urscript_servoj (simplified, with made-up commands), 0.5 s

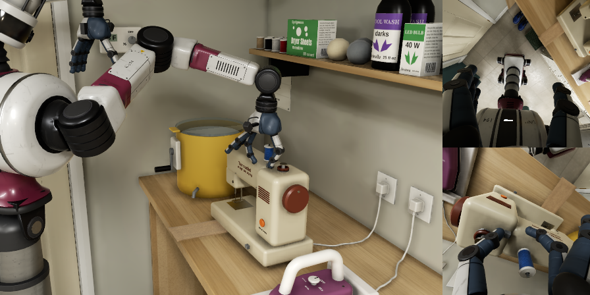R joints 116 -7 -68 91 -116 76 26, 469 -505 1151, 1 5 -100, 20 98 5, 36, tips 0 -30 145, 23 103 129, 0 24 146, -23 103 129. L joints 137 11 84 85 136 97 -16, 388 -14 1398, 0 0 -100, 0 -100 0, 126, tips 0 76 145, 23 -74 147, 0 -74 147, -23 -74 147. Torso joints 334. Camera -707 -878 1561, 88 37 -29, 39 -92 0
right: servoj([2.0317, -0.1228, -1.1955, 1.5926, -2.0223, 1.3297, 0.4518])
right: rq_move(182)
right: set_thumb([0.000, -0.030, 0.145])
right: set_index([0.023, 0.103, 0.129])
right: set_middle([0.000, 0.024, 0.146])
right: set_ring([-0.023, 0.103, 0.129])
left: servoj([2.3995, 0.2002, 1.4581, 1.4890, 2.3743, 1.6992, -0.2751])
left: rq_move(0)
left: set_thumb([0.000, 0.076, 0.145])
left: set_index([0.023, -0.074, 0.147])
left: set_middle([0.000, -0.074, 0.147])
left: set_ring([-0.023, -0.074, 0.147])
set_torso([0.334])

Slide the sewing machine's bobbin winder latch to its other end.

right: servoj([2.0246, -0.1383, -1.1846, 1.5748, -2.0145, 1.3367, 0.4774])
right: rq_move(211)
right: set_thumb([0.000, -0.020, 0.144])
right: set_middle([0.000, 0.024, 0.147])
left: servoj([2.3963, 0.2009, 1.4564, 1.4848, 2.3725, 1.7006, -0.2799])
